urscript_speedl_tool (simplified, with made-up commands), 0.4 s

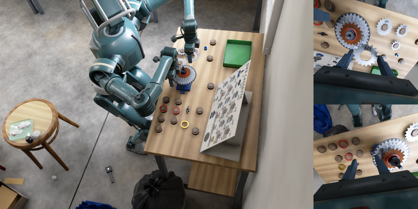R -86 1313 982, -1 100 0, 24 0 97, 51. L 20 1279 1112, 1 100 -1, 24 1 97, 71. Base. Camera 1462, -11 84 53, 99 13 0

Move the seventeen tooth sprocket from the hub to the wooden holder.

right: speedl(in_tool([-0.067, 0.162, -0.080, 0.00, 0.00, 0.00]), a=5)
right: rq_move(136)
left: speedl(in_tool([-0.099, 0.174, 0.132, 0.00, 0.00, 0.00]), a=5)
left: rq_move(114)
set_base([0.000, 0.000, 0.000])
